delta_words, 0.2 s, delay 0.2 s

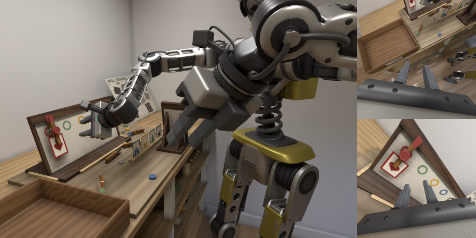R -320 247 730, -80 41 44, -12 -82 56, 34. L 13 131 344, -48 78 39, 81 23 54, 34. Base. Camera 406, 1 27 96, 100 -2 0

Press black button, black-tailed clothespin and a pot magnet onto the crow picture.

R right 51 down 22 away 88 tipnear 15 cw 17 tipright 5 L right 0 tipaway 0 B500500500
